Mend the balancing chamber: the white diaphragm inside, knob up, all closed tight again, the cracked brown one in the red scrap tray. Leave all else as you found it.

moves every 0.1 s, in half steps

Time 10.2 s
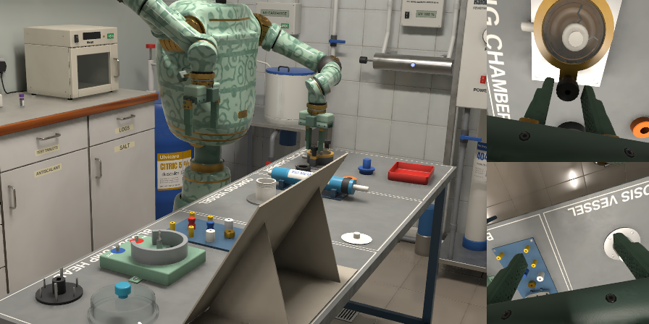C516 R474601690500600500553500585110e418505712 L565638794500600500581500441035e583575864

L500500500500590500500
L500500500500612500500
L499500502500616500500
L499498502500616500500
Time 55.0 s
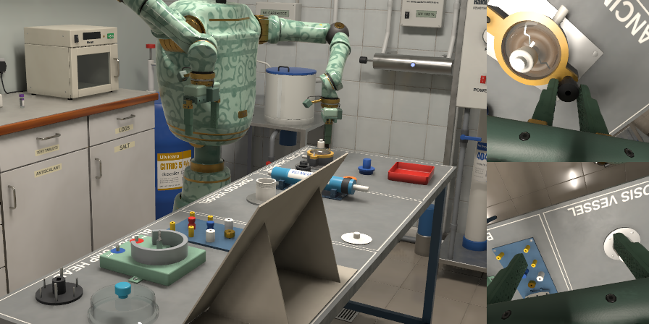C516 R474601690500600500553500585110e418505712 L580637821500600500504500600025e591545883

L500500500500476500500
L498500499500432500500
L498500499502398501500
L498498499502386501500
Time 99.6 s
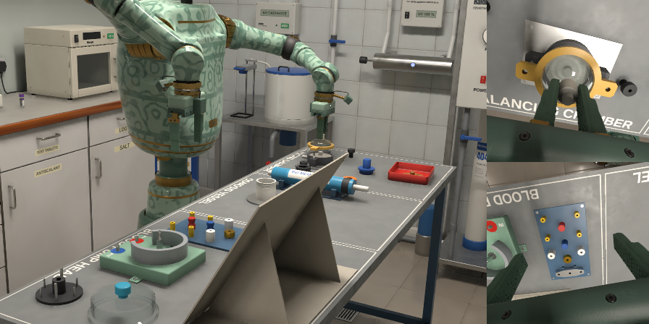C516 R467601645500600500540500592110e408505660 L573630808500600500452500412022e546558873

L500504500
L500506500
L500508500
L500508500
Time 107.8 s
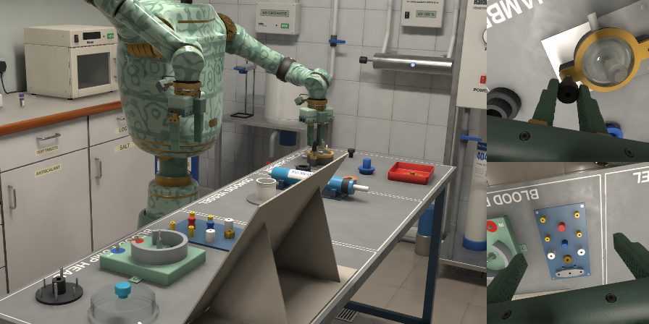C516 R467601645500600500540500592110e408505659 L565634795500600500589500546024e543578864

L500510500
L500510500
L500514500
L500512500
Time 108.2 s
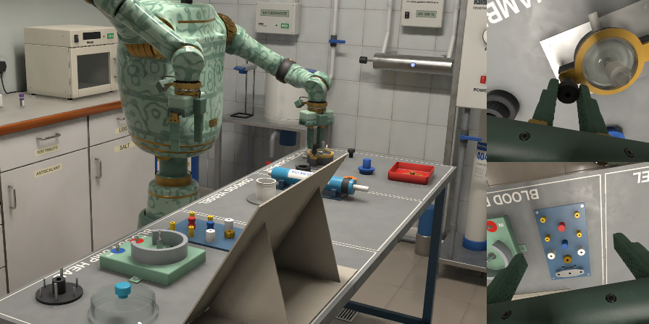C516 R467601645500600500540500592110e408505659 L566637795500600500589500546024e542579864

L500510500
L498510499
L498508499
L498512499
L500500500
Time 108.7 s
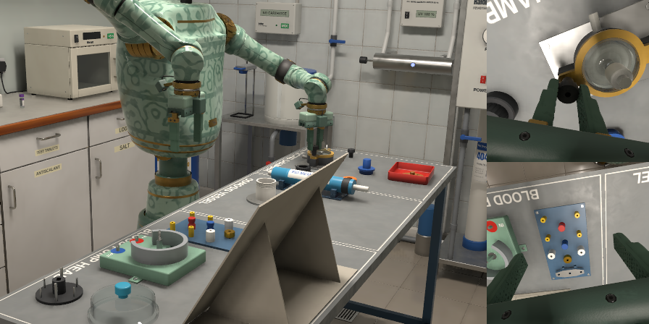C516 R467601645500600500540500592110e408505659 L565638795500600500589500547024e542580864

hold
hold
hold
hold
hold
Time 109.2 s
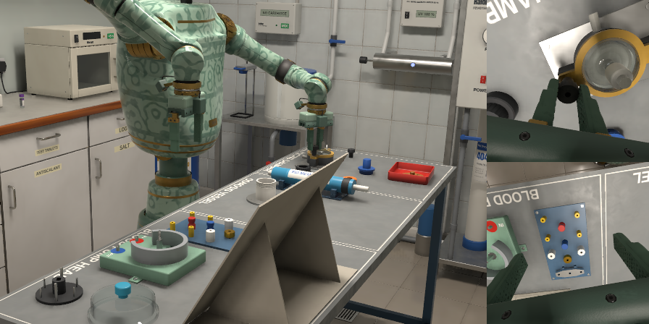C516 R467601645500600500540500592110e408505659 L565638795500600500589500546024e542580864

L499500498500546500500
L499500498499594502500
L498500499498616501500
L498500499498616501500
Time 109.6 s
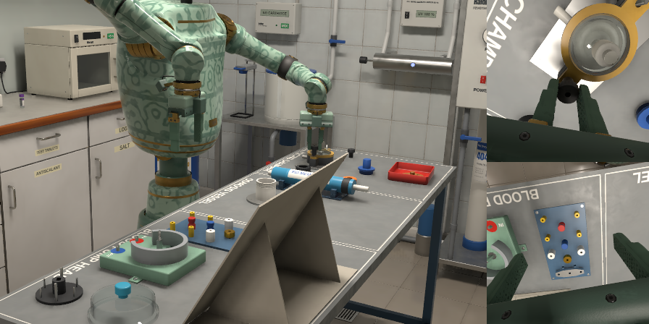C516 R467601645500600500540500592110e408505659 L566638795500600500599500485024e544576864

L498500499500616500500
L498500499500616500500
L498500499499616502500
L498500499499616502500
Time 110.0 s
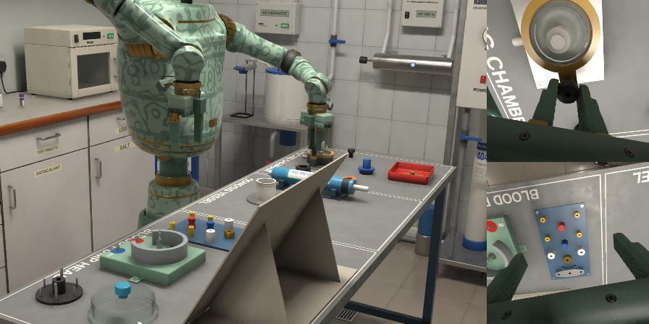C516 R467601645500600500540500592110e408505659 L566638795500600500555500417024e546571864

L498500499500616500500
L498500499500616500500
L498502499499616502500
L498502499499616502500
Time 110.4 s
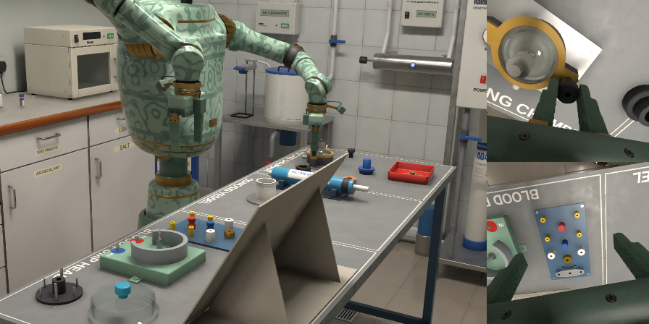C516 R467601645500600500540500592110e408505659 L566638795500600500475500403024e549566863

L498502499499616502500
L498502501499616502500
L498502501498616501500
L498502501499616502500
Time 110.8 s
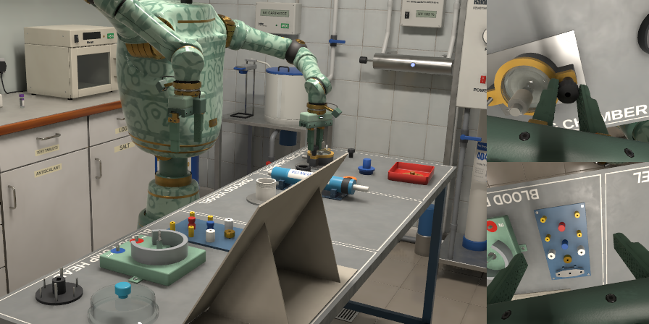C516 R467601645500600500540500592110e408505659 L566638795501600500411501454024e550561862

L498502501499616502500
L498502501499616502500
L498502501499616502500
L498502501499616502500
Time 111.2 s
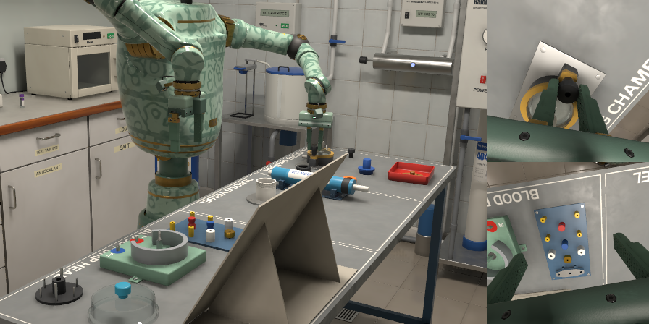C516 R467601645500600500540500592110e408505659 L566638795501600500403501525024e552556861

L498502501499616502500
L498502501499616502500
L498502501499616502500
L498502501499616502500
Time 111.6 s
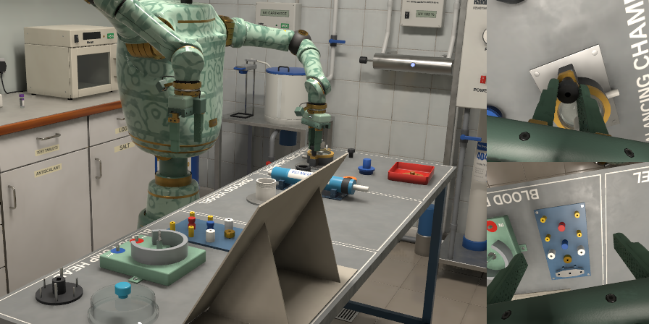C516 R467601645500600500540500592110e408505659 L566638795501600499464501593024e553552860

L498502501499616502500
L498502501499608502511
L498502501501568502500
L500500500500526500500
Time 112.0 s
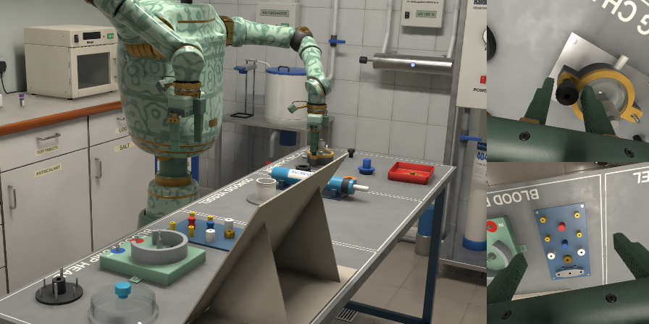C516 R467601645500600500540500592110e408505659 L565638795500600500524500597035e554549858

L500498500500504500500
L500498500500492500500
L500500500500454500500
L500500500500412500500
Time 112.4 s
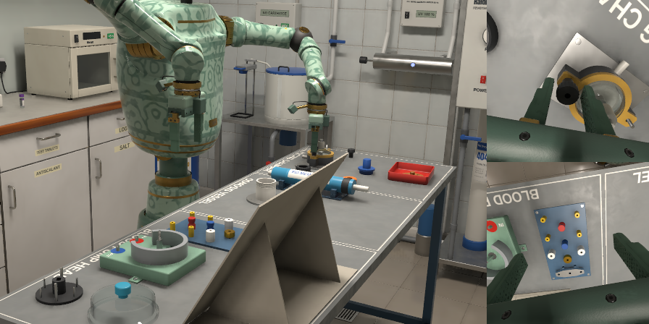C516 R467601645500600500540500592110e408505659 L565638795500600500504500600035e554549858

L500500500500388500500
L500500500502384501500e496514505
L499500502502384499500
L500498500501384498500
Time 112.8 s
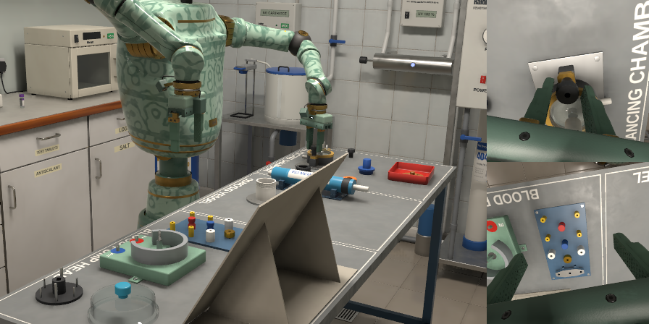C516 R467601645500600500540500592110e408505659 L565638795500600500428500570035e553553859

L500500500501384498500
L500500500500384500500
L500500500500384500500
L500498500500384500500
